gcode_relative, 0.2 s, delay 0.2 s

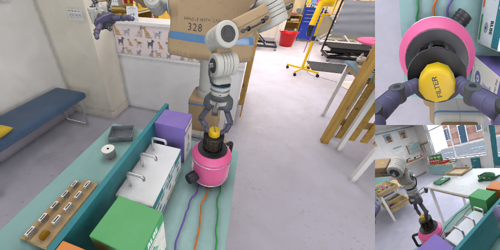R 343 -318 519, 64 77 -7, 71 -62 -35, 126, tips 0 -74 146, 0 74 147. L 487 114 241, 0 0 -100, 5 -100 0, 34, tips 0 26 146, 0 -25 146. Camera 1029 160 657, -77 -21 -60, -27 96 2

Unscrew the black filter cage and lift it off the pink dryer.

T1 G91 G1 X0.0 Y-0.3 Z-0.1
T2 G91 G1 X0.4 Y0.1 Z0.1 A0.4 B-0.1 C22.3 S18.8
